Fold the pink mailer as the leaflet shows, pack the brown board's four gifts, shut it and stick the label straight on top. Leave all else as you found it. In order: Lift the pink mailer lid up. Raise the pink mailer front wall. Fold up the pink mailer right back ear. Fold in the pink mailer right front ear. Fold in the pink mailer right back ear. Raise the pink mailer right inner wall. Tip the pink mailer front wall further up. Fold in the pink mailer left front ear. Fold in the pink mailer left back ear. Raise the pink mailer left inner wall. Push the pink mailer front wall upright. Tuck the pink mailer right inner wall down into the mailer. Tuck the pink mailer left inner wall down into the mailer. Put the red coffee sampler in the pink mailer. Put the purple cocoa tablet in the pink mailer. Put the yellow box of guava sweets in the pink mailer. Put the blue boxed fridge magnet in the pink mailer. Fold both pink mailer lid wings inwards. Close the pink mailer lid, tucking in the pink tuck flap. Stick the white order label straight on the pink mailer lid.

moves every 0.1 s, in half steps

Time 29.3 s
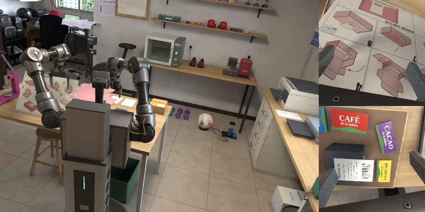C525 R436681642500600500600500493110e482603586 L343681655500600500400500507110e328613594

hold
R500498500 L500498500
R500492500e500492500 L500492500e500492500
R500484500e500482500 L500482500e500482500
R500474500e500472500 L502472500e500472500
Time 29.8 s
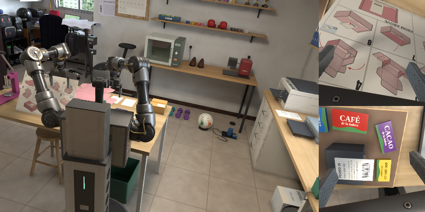C525 R436679642500600500600500493110e482601585 L343679655500600500400500507110e328612594

R502466498e500466500 L502466498e498466500
R500458500e502460500 L500460500e500460500
R500452500e500456498 L500452500e502456500
R500446500e499454496 L500444500e508450499
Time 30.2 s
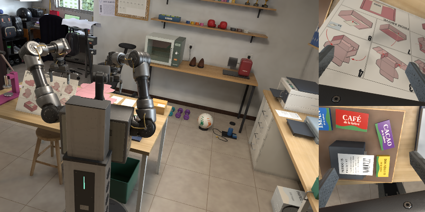C525 R436670642500600500600500493110e482594585 L343671655500600500400500507110e328604594

R502448498e500456498 L500448500e506452499
R502454498e500456500 L500454500e502456500
R500458500e500458500 L502458500e498458500
R498458502e498458500 L500458500e498458500
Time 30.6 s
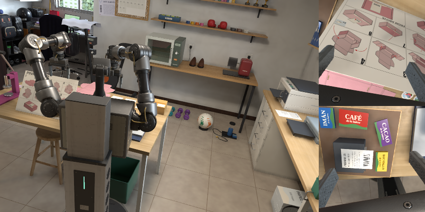C525 R436660642500600500600500493110e482584585 L343660655500600500400500507110e329594593

R500456500e500456500 L500456500e500456500
R502456500e500456500 L500456500e500456500
R502458500e500456500 L502458498e500456500
R500456500e500456500 L500456500e500456500
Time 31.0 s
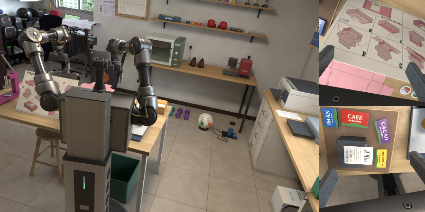C525 R436651642500600500600500493110e482575585 L343651654500600500400500507110e329585593

R500458498e500456500 L500456500e498458500
R500454500e500456500 L500454500e500456500
R500456500e500458500 L500458498e500456500
R500458500e500458502 L500458500e500456500
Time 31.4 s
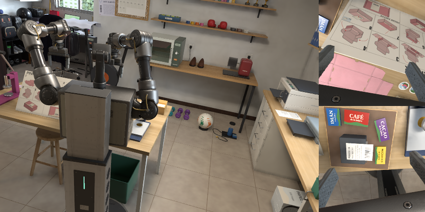C525 R436642642500600500600500493110e482566585 L343642654500600500400500507110e329576593

R500458500e500456500 L502456500e500456500
R500456500e500456500 L500456500e498456500
R500454500e500456500 L500456500e500456500
R500454498e500456500 L500454500e500456500
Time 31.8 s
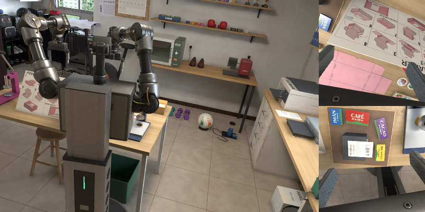C525 R436633642500600500600500493110e482557585 L343633655500600500400500507110e329567593

R502454500e500456500 L502454500e502456500
R502458500e500456500 L502458500e500458500
R500460500e500458500 L500460500e498458500
R500458500e500458500 L500456500e500458500
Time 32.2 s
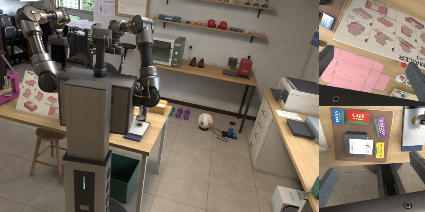C525 R436624642500600500600500493110e482548585 L343624655500600500400500507110e329558593

R500456500e500458500 L500456500e500456500
R500456500e500456500 L500456500e500456500
R500458498e500456500 L500458498e498458500
R502458500e500456500 L500456500e498456500
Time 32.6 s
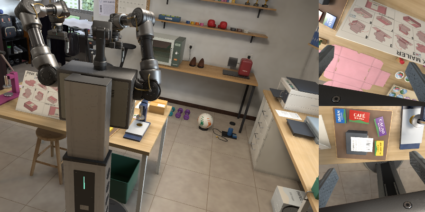C525 R436615642500600500600500493110e482539585 L343615655500600500400500507110e329549593

R502458500e500456500 L500458500e500458500
R500458500e500458502 L500458500e498458500
R500464500e501460504 L502464500e494462501
R500474500e503464504 L502474500e492468501
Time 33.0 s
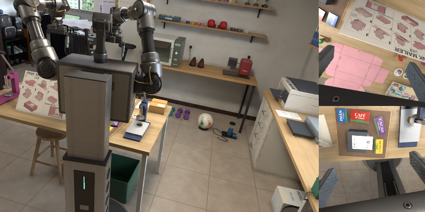C525 R436607642500600500600500493110e482530585 L343607655500600500400500507110e328540594

R500484500e500476502 L500484500e496478501
R500492500e500490500 L500492500
Re500498500
hold
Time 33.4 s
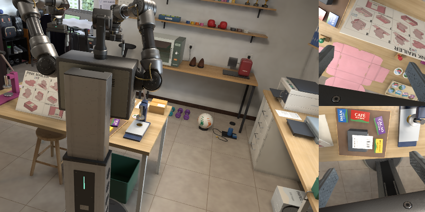C525 R436605642500600500600500493110e482527586 L343605655500600500400500507110e328537594

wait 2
L500498498
R502500500500504502500
R502502502501510504500
R504504503501516506500
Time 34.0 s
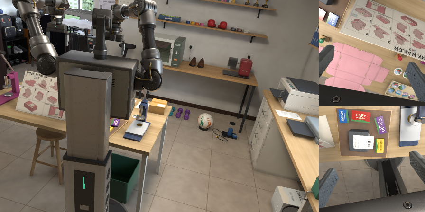C525 R436605642499600500600501491110e484527586 L343605654500600500400500507110e328537594

R507506505501522506500
R509508507501530508500
R509510507500536512500e538502513
R509510507500542514500
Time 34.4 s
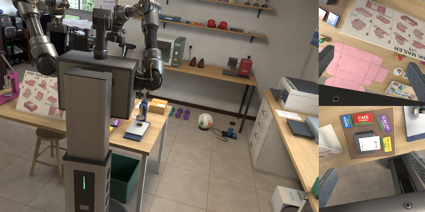C525 R437607643493600501595507470110e490527589 L343605654500600500400500507110e328537594

R511512509498548516500
R513512508496552519500
R515514510495558521500e563510520
R515514510495562521500
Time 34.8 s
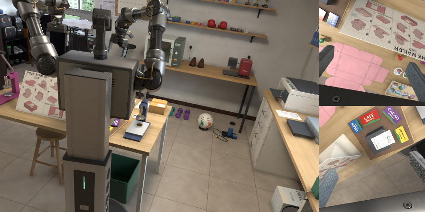C525 R440609645481598504576517437110e502529593 L343605655500600500400500507110e328537593

R515514510491566523500
R517512510489570526500
R520510512486574528500
R524510513484576530500
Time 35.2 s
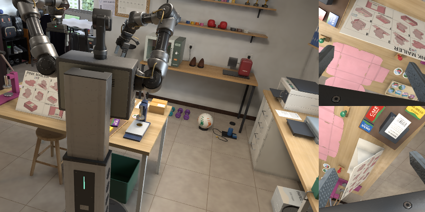C525 R443612647467594510532521408110e517534598 L343605654500600500400500507110e328537593

R524510513482580533500
R526508511478580535500
R528504511477578537500
R532504510475578540500
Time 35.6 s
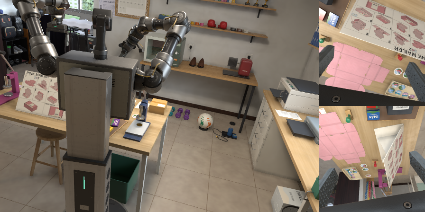C525 R448614650453586519473507404110e535542601 L343604654500600500400500507110e328537593

R534504510473580540500
R536502509471576542500
R538500511469574544500
R540498511469570544500e573552488
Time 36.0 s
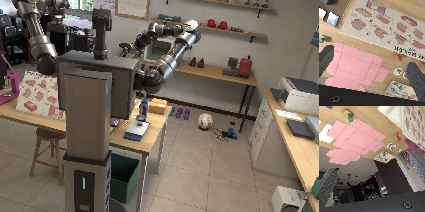C525 R456614652442575532429474434110e551552600 L343604654500600500400500507110e328537593

R543498508469568544500e569554487
R543498506472566546500e564552484
R543496506473562544500e558548480
R543498504473556544500e552546479
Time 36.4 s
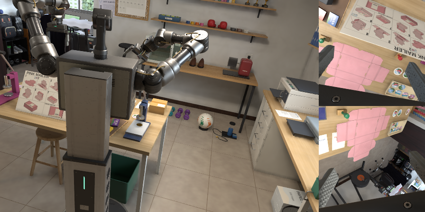C525 R465614654439564546423440480110e564562597 L343604655500600500400500507110e328537594

R543496504475550542500e549544475
R541496503479546541500e545540474
R539498503481542537500e537536477
R534498502484536534500e532534480
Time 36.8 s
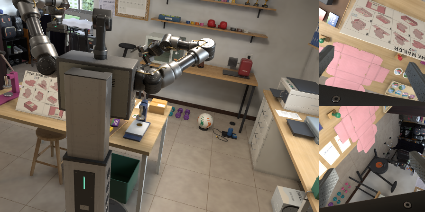C525 R474613655439554558443419516110e574571592 L343604654500600500400500507110e328537593

R530498500486530528500e526528482
R526498499489526526500
R520498499490520519500
R516498500494514515500
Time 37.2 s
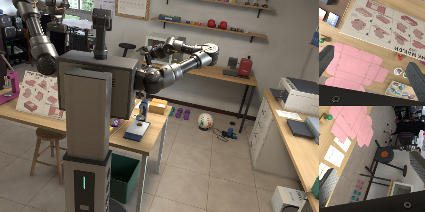C525 R479613655441548565463413532110e578576588 L343604654500600500400500507110e328537593

R512498498495510511500
hold
hold
hold
hold
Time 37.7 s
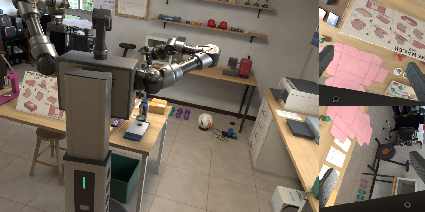C525 R481613655442547566469412535110e580577587 L343604654500600500400500507110e328537593

L496496499502502500500
L490492497502506502500
R500500500 L481486492504512501500
L472480489506518501500
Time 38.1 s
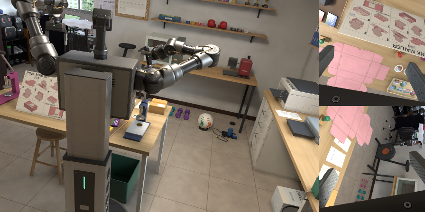C525 R481613655442547566469412535110e580577587 L340602654499600502401499513110e327536592

L464476487508522503500e487488459
L455472482511526505500e486484451
L449468476513530504500e480486442
L442466471513536506500e477488434
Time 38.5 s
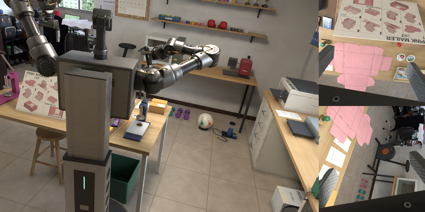C525 R481613655442547566469412535110e580577587 L331597650498599510406495533110e323534582

L437466466513540506500e475490429
L432468460515544508500e472494421
L430472455515548510500e471498415
L429474451516550512500e470504411
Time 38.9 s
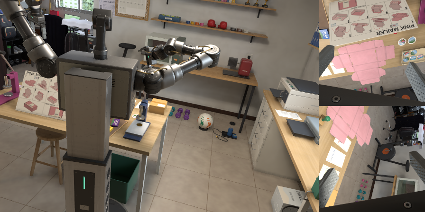C525 R481613655442547566469412535110e580577587 L316590641498598522422485561110e317533565

L428478447516552512500e468512407
L430486443518556514500e467520405
L434496440518560516500e465528404
L438504442518562518500e465536406
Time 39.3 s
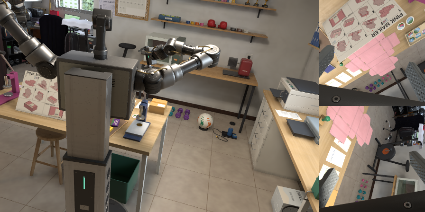C525 R481613655442547566469412535110e580577587 L303588629500594535455469583110e310537545

L442512443518564518500e466544410
L449520446521564519500e466554412
L458528453523564521500e467560418
L464534458523564523500
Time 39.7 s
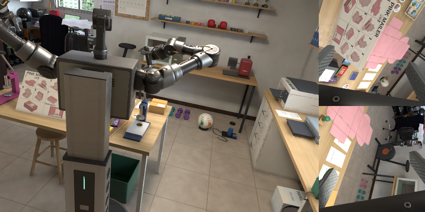C525 R481613655442547566469412535110e580577587 L292593619507587548501452588110e303548527

L473540465525564523500
L482542472525564525500
L489544481528562527500
L496544488528560527500e474576459
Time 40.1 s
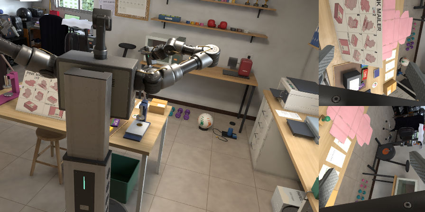C525 R481613655442547566469412535110e580577587 L289602613516579559547441566110e297563514

L505542495530558526500e476578469
L510538501530554526500e479574475
L515534506530550526500e482568482
L517530508527546525500e483562490
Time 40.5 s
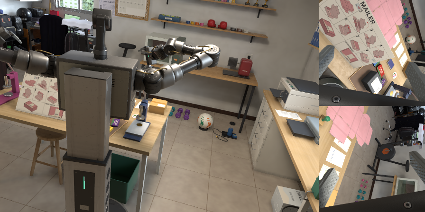C525 R481613655442547566469412535110e580577587 L291610614527569567577443529110e293579509

L521526509527542525500e485560494
L522522511527536523500e489552495
L520518512525532519500e490548497
L518514512520526517500e492536501
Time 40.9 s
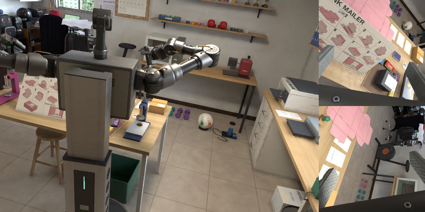C525 R481613655442547566469412535110e580577587 L296614616535561571588453497110e290590508

L515512510518522514500e494530503
L513508508513516510500e494526503
L511504505509512509500
L506502503505506505500
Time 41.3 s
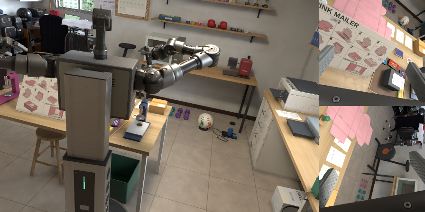C525 R481613655442547566469412535110e580577587 L298616618538558572591461483110e289595508

L502500502502504502500
L502500500
hold
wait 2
B500500498
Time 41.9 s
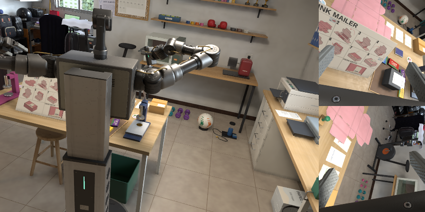C525 R481613655442547566469412535110e580577587 L298616618539557572591462482110e289596508

B500500493
B500500486
B500500480
B500500475
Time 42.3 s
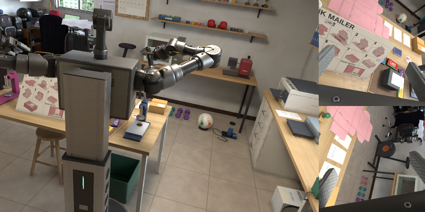C525 R485613653444547568470412536110e582577582 L301616623541557571590461479110e288596513

R502500500 B500500470
L500500502 B500500465
R502500500 B500500460
L502500502 B500500454
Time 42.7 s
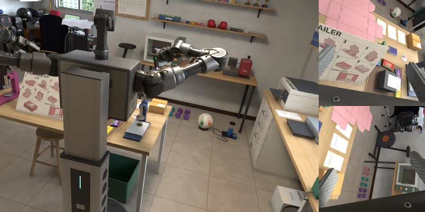C525 R497613648451547574474412539110e586577567 L311616636548557566587461470110e287596528

R502500500 B500500449
R502500498500502500500 B500500444
B500500439
B500500437
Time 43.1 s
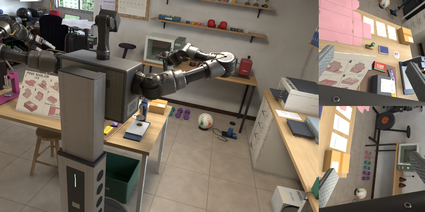C525 R516613636464547581481412543110e591577543 L331616655558557558581461456110e289596553

B500500433
R502500500 B500500429
L502498500 B500500426
L502498500 B500500423
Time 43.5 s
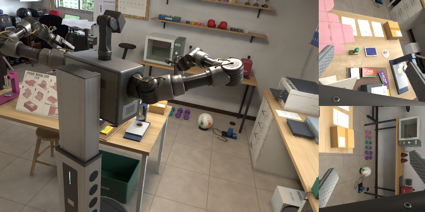C525 R537613618482547586490412546110e591577511 L359616674569557545571461441110e298596582

B500500419
B500500418
L500500500 B500500415
B500500414
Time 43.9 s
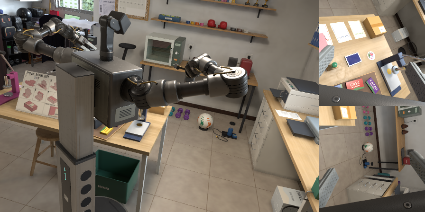C525 R556613591503547588501412547110e582577474 L397616688577558527555461426110e315595614

B500500412
B500500411
B500500411
B500500411
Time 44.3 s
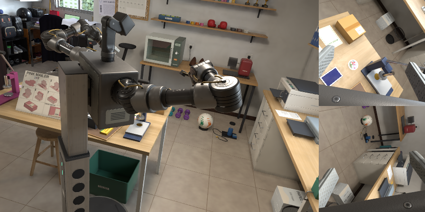C525 R568613558526547584514412545110e564577439 L440616693582558506533461414110e342595643

B500500412
B500500411
B500500413
B500500413
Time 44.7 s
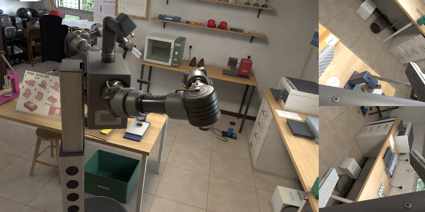C525 R572613524546547575525412540110e537577409 L482616687580558485510461408110e374595663

B500500415
B500500418
B500500420
B500500424
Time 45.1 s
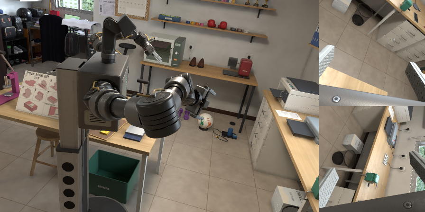C525 R567613491563547562534412533110e505577389 L519616671574558466488461408110e409595674

B500500426
B500500431
B500500434
B500500437
